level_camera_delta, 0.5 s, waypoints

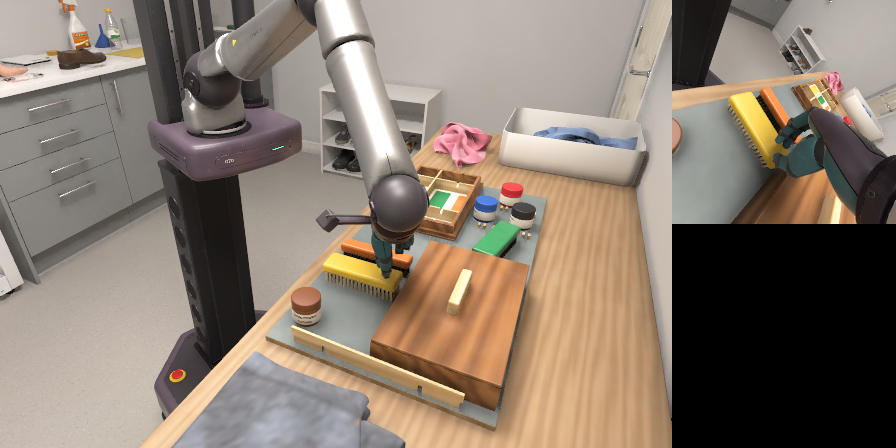R 89 479 658, 9 99 8, 1 -8 100, 13, tips 15 33 124, 23 61 126, 6 61 125, -10 40 66, -21 39 59. Base. Camera 1359, 0 51 86, 100 0 0

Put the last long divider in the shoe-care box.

R438506338502554510500t500500500i500500500m500500500r500500500l500500500 B500500500
